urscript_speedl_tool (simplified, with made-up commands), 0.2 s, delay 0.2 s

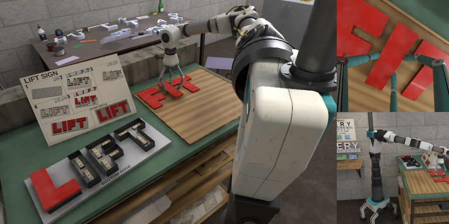R -3 657 1090, 0 100 0, 81 0 58, 59, tips 0 -42 199, 26 19 198, -27 19 198. Base. Camera 1549, -2 60 80, 100 3 0

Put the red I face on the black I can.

speedl(in_tool([0.000, 0.000, 0.000, 0.00, 0.00, 0.00]), a=5)
rq_move(191)
set_thumb([0.000, 0.000, 0.000])
set_index([0.006, -0.003, -0.004])
set_middle([-0.006, -0.003, 0.000])
set_base([0.000, 0.000, 0.00])
